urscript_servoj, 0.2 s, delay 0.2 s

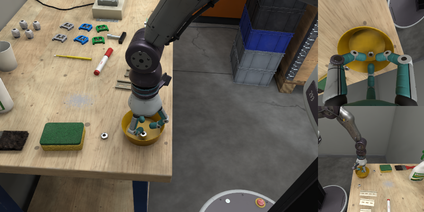R joints 9 65 87 28 -127, 472 -62 33, 0 0 -100, -48 88 0, 21, tips 0 -18 111, 15 9 111, -15 9 111. Torso joints 799. Camera 444 342 544, -1 -68 -73, -100 -4 5
servoj([0.1515, 1.1372, 1.5146, 0.4898, -2.2178])
rq_move(209)
set_thumb([0.000, -0.018, 0.111])
set_index([0.015, 0.009, 0.111])
set_middle([-0.015, 0.009, 0.111])
set_torso([0.799])

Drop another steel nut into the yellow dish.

servoj([0.1422, 1.1351, 1.4505, 0.5408, -2.1125])
rq_move(198)
set_thumb([0.000, -0.021, 0.111])
set_index([0.017, 0.010, 0.111])
set_middle([-0.017, 0.010, 0.111])
